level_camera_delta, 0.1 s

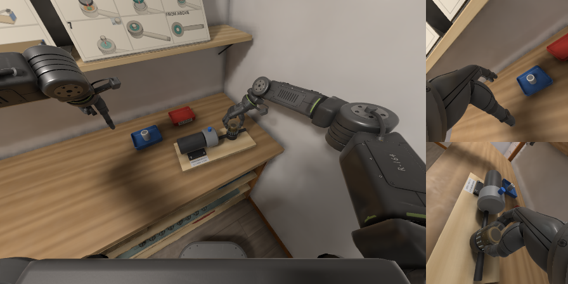R 94 454 470, 1 100 0, -100 1 0, 45, tips 14 11 105, 20 69 105, 4 68 105, -8 34 47, -18 35 43. L -334 299 346, 1 100 0, 63 0 -78, 81, tips 13 11 103, 20 -89 104, 5 -90 105, -8 -34 56, -18 -33 50. Base. Head 0 50. Camera 546, 0 77 64, 100 0 0

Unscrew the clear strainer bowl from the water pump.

R499500499499469502485t500516498i499491499m501491498r499501499l500501499 L500500500t500500500i500500500m500500500r500500500l500500500 B500500500
